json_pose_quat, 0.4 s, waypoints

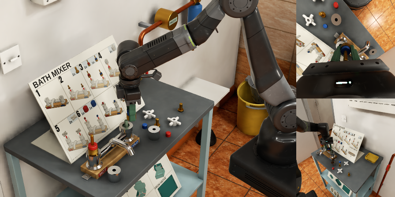R 437 328 137, 0 -1 -100, -85 52 0, 30. Base. Camera -501 1161 1046, 59 -58 -56, -70 -72 0
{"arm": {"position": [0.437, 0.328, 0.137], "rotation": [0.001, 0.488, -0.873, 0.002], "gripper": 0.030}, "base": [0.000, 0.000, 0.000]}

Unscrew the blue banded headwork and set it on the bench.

{"arm": {"position": [0.414, 0.326, 0.111], "rotation": [0.000, 0.283, -0.959, 0.001], "gripper": 0.000}}
